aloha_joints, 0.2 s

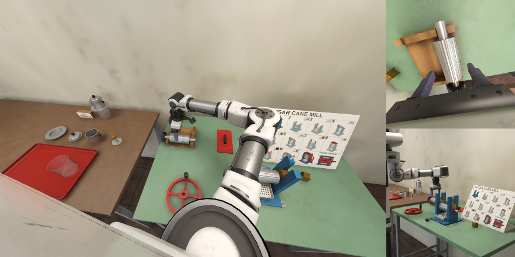R joints 20 94 -99 100 -86 77 -22, 688 268 97, -2 7 -100, -98 -19 0, 79. Torso joints 679. Base. Camera 245 25 670, 64 22 -73, 32 -95 0
[0.347, 1.636, -1.725, 1.738, -1.503, 1.344, -0.389, 0.71, 0.679, 0.000, 0.000, 0.000]

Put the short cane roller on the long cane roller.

[0.342, 1.606, -1.761, 1.731, -1.539, 1.314, -0.386, 0.71, 0.679, 0.000, 0.000, 0.000]
